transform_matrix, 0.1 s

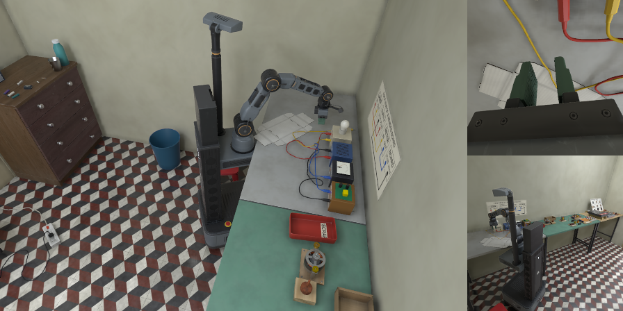R 533 -59 108, 7 -4 -100, -42 -91 1, 26. Base. Camera -320 -1351 1195, 17 70 -69, 97 -23 1
matrix: 0.904 -0.420 0.075 0.533 -0.418 -0.907 -0.042 -0.059 0.086 0.007 -0.996 0.108; gripper: 0.026
base: 0.000 0.000 0.000

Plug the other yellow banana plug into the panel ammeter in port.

matrix: 0.906 -0.416 0.081 0.579 -0.414 -0.909 -0.039 -0.025 0.090 0.001 -0.996 0.099
